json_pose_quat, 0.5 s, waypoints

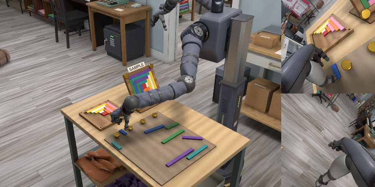R 437 54 341, 0 0 -100, 100 0 0, 96, tips 15 -12 123, 21 106 124, 4 106 125, -13 107 122, -28 104 102. L 139 745 55, 2 0 -100, -98 18 -2, 28, tips 15 -17 124, 15 -76 125, 6 -44 74, -10 -40 66, -22 -39 59. Base. Camera -774 1639 992, 57 -65 -51, -76 -65 -2
{"right": {"position": [0.437, 0.054, 0.341], "rotation": [0.000, -0.707, -0.707, 0.000], "gripper": 0.096, "thumb": [0.015, -0.012, 0.123], "index": [0.021, 0.106, 0.124], "middle": [0.004, 0.106, 0.125], "ring": [-0.013, 0.107, 0.122], "little": [-0.028, 0.104, 0.102]}, "left": {"position": [0.139, 0.745, 0.055], "rotation": [0.006, -0.642, 0.767, -0.006], "gripper": 0.028, "thumb": [0.015, -0.017, 0.124], "index": [0.015, -0.076, 0.125], "middle": [0.006, -0.044, 0.074], "ring": [-0.010, -0.040, 0.066], "little": [-0.022, -0.039, 0.059]}, "base": [0.000, 0.000, 0.000]}

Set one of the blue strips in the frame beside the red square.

{"right": {"position": [0.438, 0.054, 0.341]}, "left": {"position": [0.134, 0.746, 0.038], "rotation": [0.002, -0.642, 0.767, -0.002], "gripper": 0.027, "thumb": [0.015, -0.018, 0.124], "little": [-0.021, -0.039, 0.059]}}
